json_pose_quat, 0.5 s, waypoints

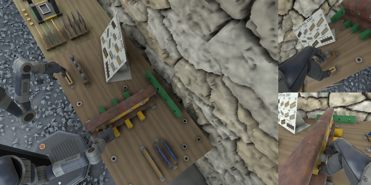R 457 -138 89, 4 62 -79, 100 -6 0, 29, tips 15 15 124, 15 74 125, 6 43 73, -10 41 64, -22 39 58. L 382 252 223, 0 0 -100, -100 0 0, 32, tips 15 -23 124, 23 -70 125, 7 -71 125, -10 -40 66, -21 -39 59. Base. Camera 422 -441 1286, 27 30 -91, 83 -56 7
{"right": {"position": [0.457, -0.138, 0.089], "rotation": [0.226, -0.689, -0.647, -0.238], "gripper": 0.029, "thumb": [0.015, 0.015, 0.124], "index": [0.015, 0.074, 0.125], "middle": [0.006, 0.043, 0.073], "ring": [-0.010, 0.041, 0.064], "little": [-0.022, 0.039, 0.058]}, "left": {"position": [0.382, 0.252, 0.223], "rotation": [0.001, 0.707, -0.708, 0.002], "gripper": 0.032, "thumb": [0.015, -0.023, 0.124], "index": [0.023, -0.070, 0.125], "middle": [0.007, -0.071, 0.125], "ring": [-0.010, -0.040, 0.066], "little": [-0.021, -0.039, 0.059]}, "base": [0.000, 0.000, 0.000]}

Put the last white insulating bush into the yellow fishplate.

{"right": {"position": [0.457, -0.166, 0.088], "rotation": [0.224, -0.690, -0.646, -0.237], "gripper": 0.025, "thumb": [0.015, 0.018, 0.124], "middle": [0.006, 0.044, 0.073], "ring": [-0.010, 0.041, 0.066], "little": [-0.021, 0.040, 0.060]}, "left": {"rotation": [0.001, 0.707, -0.708, 0.003], "gripper": 0.033, "thumb": [0.014, -0.022, 0.124]}}
